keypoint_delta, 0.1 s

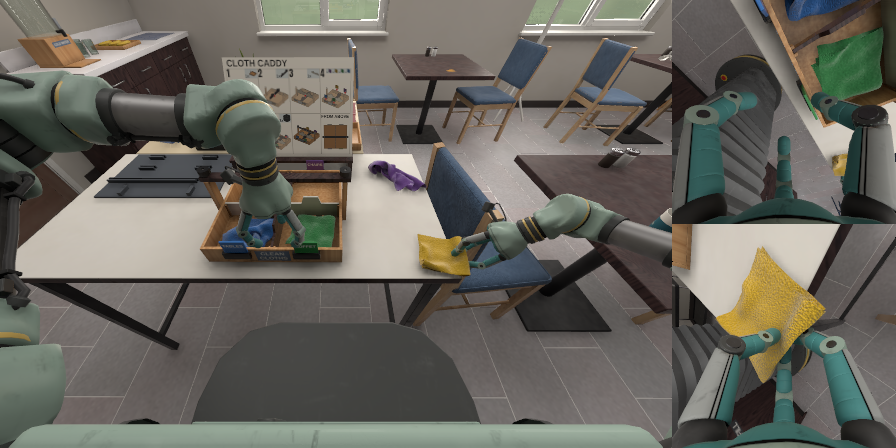R 339 523 353, -65 75 9, 75 66 -11, 9, tips 0 -13 147, 10 6 147, -11 7 147. L -123 371 304, 0 100 0, -1 0 100, 70, tips 0 43 146, 37 -21 146, -37 -21 147. Base. Head 0 48. Camera 535, 0 75 67, 100 0 0

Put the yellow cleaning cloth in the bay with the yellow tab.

R499492501507505499493493501t500505500i496497500m504497500 L500500500500500504500500495t500500500i500500500m500500500 B500500500
